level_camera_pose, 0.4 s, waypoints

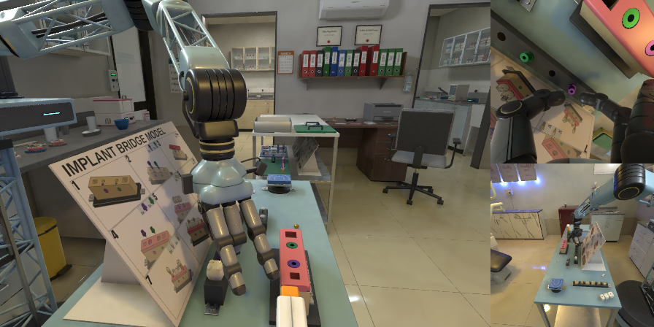R -48 294 434, 0 100 0, 50 0 -87, 21, tips 0 -24 158, 30 123 159, 0 20 160, -30 123 158. Camera 1224, 0 29 96, 100 1 0
R488573358500600500550500413021t500500500i500500500m500500500r500500500

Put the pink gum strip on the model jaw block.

R488579359500600500550500413021i500503497r500501499
